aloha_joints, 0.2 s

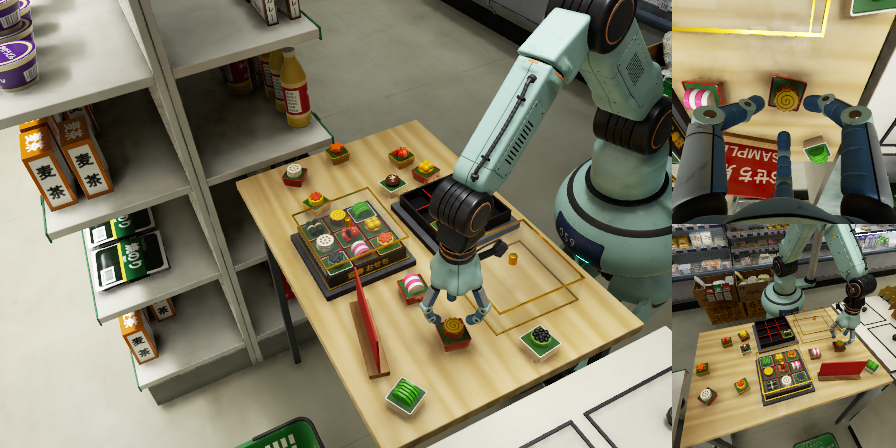R joints -15 24 99 -4 48 -43, 468 129 88, 0 -1 -100, 49 87 0, 52, tips 0 -34 147, 29 17 147, -29 17 146. Torso joints 227. Base. Camera 865 678 927, -25 -70 -67, -91 41 -10
[-0.265, 0.412, 1.729, -0.069, 0.833, -0.748, 0.36, 0.000, -0.034, 0.147, 0.029, 0.017, 0.147, -0.029, 0.017, 0.146, 0.227, 0.000, 0.000, 0.000]

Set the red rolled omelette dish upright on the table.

[-0.269, 0.437, 1.725, -0.062, 0.803, -0.783, 0.36, 0.000, -0.033, 0.147, 0.030, 0.017, 0.147, -0.030, 0.017, 0.146, 0.227, 0.000, 0.000, 0.000]
